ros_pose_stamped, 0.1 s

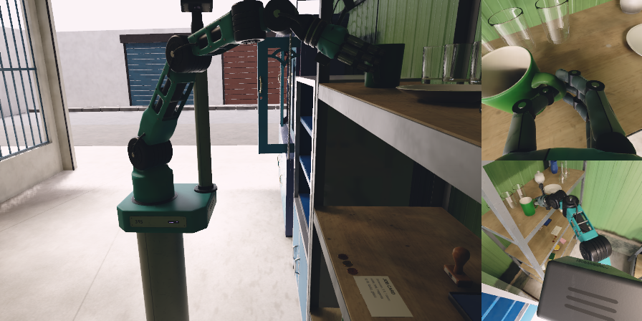R 365 632 462, 24 87 -43, 95 -31 -9, 4, tips 0 -9 121, 19 0 122, 0 10 123, -19 6 123. Camera 1144 401 458, -96 -7 -27, -7 100 -2
pose: {position: {x: 0.3652, y: 0.6320, z: 0.4616}, orientation: {x: -0.699, y: -0.478, z: -0.408, w: 0.341}}
gripper: {position: 0.0041}
thumb: {thumb_x: 0.0000, thumb_y: -0.0087, thumb_z: 0.1207}
index: {index_x: 0.0193, index_y: 0.0002, index_z: 0.1216}
middle: {middle_x: 0.0000, middle_y: 0.0103, middle_z: 0.1226}
ring: {ring_x: -0.0193, ring_y: 0.0063, ring_z: 0.1228}

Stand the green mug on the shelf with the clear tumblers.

pose: {position: {x: 0.3642, y: 0.6318, z: 0.4616}, orientation: {x: -0.699, y: -0.476, z: -0.407, w: 0.344}}
gripper: {position: 0.0000}
thumb: {thumb_x: 0.0000, thumb_y: 0.0122, thumb_z: 0.1085}
index: {index_x: 0.0193, index_y: -0.0072, index_z: 0.1178}
middle: {middle_x: 0.0000, middle_y: -0.0039, middle_z: 0.1164}
ring: {ring_x: -0.0193, ring_y: -0.0061, ring_z: 0.1170}
